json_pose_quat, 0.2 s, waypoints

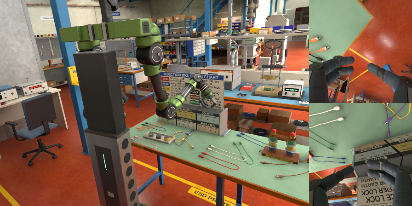R 511 -430 260, 26 -9 -96, 32 95 0, 26, tips 0 -22 130, 12 21 131, -12 21 131. L 373 320 110, 25 12 -96, -43 90 0, 26, tips 0 22 129, 12 -21 131, -12 -21 131. Base. Camera -943 -834 838, 81 48 -33, 49 -87 -9
{"right": {"position": [0.511, -0.430, 0.260], "rotation": [0.138, 0.163, 0.977, -0.024], "gripper": 0.026, "thumb": [0.000, -0.022, 0.130], "index": [0.012, 0.021, 0.131], "middle": [-0.012, 0.021, 0.131]}, "left": {"position": [0.373, 0.320, 0.110], "rotation": [0.134, -0.216, 0.967, 0.032], "gripper": 0.026, "thumb": [0.000, 0.022, 0.129], "index": [0.012, -0.021, 0.131], "middle": [-0.012, -0.021, 0.131]}, "base": [0.000, 0.000, 0.000]}

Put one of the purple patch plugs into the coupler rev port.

{"right": {"position": [0.510, -0.430, 0.261], "gripper": 0.027, "thumb": [0.000, -0.023, 0.130], "index": [0.012, 0.021, 0.130], "middle": [-0.012, 0.021, 0.130]}, "left": {"position": [0.372, 0.321, 0.110]}, "base": [-0.003, 0.038, 0.095]}
